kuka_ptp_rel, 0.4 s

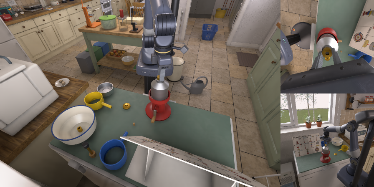R joints -10 24 84 0 72 87, 484 76 273, 0 0 -100, 97 22 0, 31. Torso joints 580. Base. Camera 991 58 645, -71 -12 -69, -12 99 -5

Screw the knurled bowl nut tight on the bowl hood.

PTP_REL {A1 -0.10, A2 -0.13, A3 0.22, A4 -0.15, A5 -0.11, A6 45.46}
GRIP(0.0)
